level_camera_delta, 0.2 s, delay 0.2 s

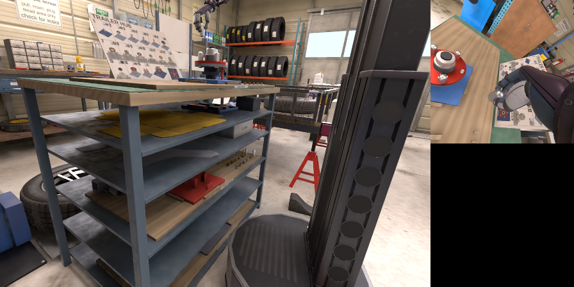R -75 -220 1089, -1 100 0, -80 -1 -60, 12, tips 12 26 104, 21 51 106, 6 49 105, -8 36 47, -18 35 42. Base. Camera 891, 2 30 95, 100 -5 0

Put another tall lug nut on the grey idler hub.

R519514473500463499488t504512497i497488496m500499500r500499500l500500500 B500500500
